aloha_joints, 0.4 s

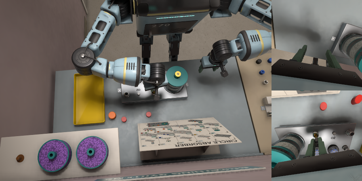R joints 114 33 -96 116 90 -85 73, 409 -110 121, 0 -1 -100, 18 -98 1, 12. L joints 123 48 -105 137 -88 81 -90, 328 181 131, 0 0 -100, 4 -100 0, 65. Torso joints 456. Base. Camera 736 -205 1133, -31 0 -95, 7 100 -2
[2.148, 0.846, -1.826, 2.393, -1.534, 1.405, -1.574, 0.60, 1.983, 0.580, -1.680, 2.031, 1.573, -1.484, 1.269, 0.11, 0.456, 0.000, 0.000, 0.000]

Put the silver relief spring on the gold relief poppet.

[2.148, 0.846, -1.826, 2.394, -1.534, 1.405, -1.574, 0.60, 1.958, 0.568, -1.693, 2.031, 1.544, -1.466, 1.282, 0.06, 0.456, 0.000, 0.000, 0.000]
